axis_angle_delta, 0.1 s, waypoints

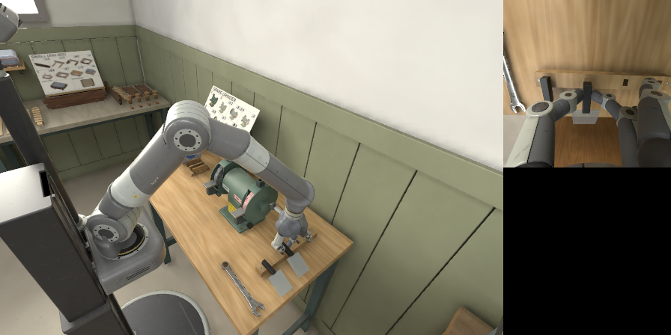R 541 -270 87, 0 2 -100, 100 0 0, 10, tips 0 -18 175, 30 103 173, 0 15 178, -30 99 175. Base. Camera 34 -645 882, 52 62 -58, 79 -61 5

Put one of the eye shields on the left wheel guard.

position: -1.3 0.9 4.8; rotation: -0.19 0.11 -0.98 5.1; gripper: 0.0; thumb: 0.0 1.9 -0.8; index: 0.0 0.5 -0.4; middle: 0.0 -2.8 -1.3; ring: 0.0 -0.1 0.1
base: 0.0 0.0 0.0
